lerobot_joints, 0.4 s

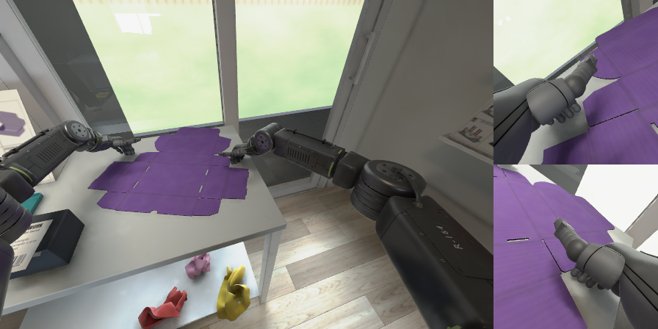R joints 82 14 -87 61 83 -44 21, 659 36 814, -8 25 -97, 87 50 5, 0, tips 77 64 56, 18 68 105, 3 68 106, -11 68 102, -23 70 92. L joints 83 47 -85 38 107 -47 -7, 695 445 828, 7 -25 -97, -99 -10 -5, 0, tips 76 -64 56, 18 -68 105, 3 -68 105, -10 -68 102, -23 -70 92. Torso joints 579. Base. Head 0 40. Camera 140 1 1259, 76 0 -64, 0 -100 0
{"right_j1.pos": 81.8, "right_j2.pos": 14.4, "right_j3.pos": -87.0, "right_j4.pos": 61.0, "right_j5.pos": 83.4, "right_j6.pos": -44.5, "right_j7.pos": 21.0, "right_grip.pos": 0, "right_thumb_x.pos": 76.6, "right_thumb_y.pos": 64.1, "right_thumb_z.pos": 55.7, "right_index_x.pos": 17.7, "right_index_y.pos": 67.6, "right_index_z.pos": 105.5, "right_middle_x.pos": 3.4, "right_middle_y.pos": 67.8, "right_middle_z.pos": 105.8, "right_ring_x.pos": -10.6, "right_ring_y.pos": 67.8, "right_ring_z.pos": 102.4, "right_little_x.pos": -23.3, "right_little_y.pos": 69.8, "right_little_z.pos": 91.8, "left_j1.pos": 83.1, "left_j2.pos": 47.1, "left_j3.pos": -85.3, "left_j4.pos": 37.9, "left_j5.pos": 106.6, "left_j6.pos": -47.3, "left_j7.pos": -6.8, "left_grip.pos": 0, "left_thumb_x.pos": 76.0, "left_thumb_y.pos": -63.9, "left_thumb_z.pos": 56.1, "left_index_x.pos": 17.7, "left_index_y.pos": -67.6, "left_index_z.pos": 105.3, "left_middle_x.pos": 3.4, "left_middle_y.pos": -67.9, "left_middle_z.pos": 105.1, "left_ring_x.pos": -10.4, "left_ring_y.pos": -67.9, "left_ring_z.pos": 102.1, "left_little_x.pos": -23.2, "left_little_y.pos": -69.8, "left_little_z.pos": 91.9, "t1.pos": 579.4, "forward.pos": 0.0, "left.pos": 0.0, "turn_left.pos": 0.0, "pan.pos": -0.1, "tilt.pos": 40.0}

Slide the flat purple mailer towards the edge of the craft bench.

{"right_j1.pos": 81.8, "right_j2.pos": 14.9, "right_j3.pos": -88.1, "right_j4.pos": 64.4, "right_j5.pos": 80.8, "right_j6.pos": -44.1, "right_j7.pos": 25.4, "right_grip.pos": 0, "right_thumb_x.pos": 76.2, "right_thumb_y.pos": 64.2, "right_thumb_z.pos": 56.2, "right_index_x.pos": 17.7, "right_index_y.pos": 67.8, "right_index_z.pos": 105.5, "right_middle_x.pos": 3.4, "right_middle_y.pos": 67.7, "right_middle_z.pos": 105.0, "right_ring_x.pos": -9.8, "right_ring_y.pos": 68.7, "right_ring_z.pos": 102.4, "right_little_x.pos": -23.5, "right_little_y.pos": 70.0, "right_little_z.pos": 91.9, "left_j1.pos": 81.5, "left_j2.pos": 50.2, "left_j3.pos": -86.2, "left_j4.pos": 44.7, "left_j5.pos": 104.8, "left_j6.pos": -44.4, "left_j7.pos": -2.8, "left_grip.pos": 0, "left_thumb_x.pos": 76.3, "left_thumb_y.pos": -63.5, "left_thumb_z.pos": 56.8, "left_index_x.pos": 17.7, "left_index_y.pos": -67.5, "left_index_z.pos": 104.9, "left_middle_x.pos": 3.4, "left_middle_y.pos": -67.7, "left_middle_z.pos": 105.0, "left_ring_x.pos": -10.4, "left_ring_y.pos": -68.8, "left_ring_z.pos": 102.6, "left_little_x.pos": -22.8, "left_little_y.pos": -70.2, "left_little_z.pos": 92.0, "t1.pos": 579.4, "forward.pos": 0.0, "left.pos": -0.1, "turn_left.pos": 0.0, "pan.pos": -0.1, "tilt.pos": 39.9}
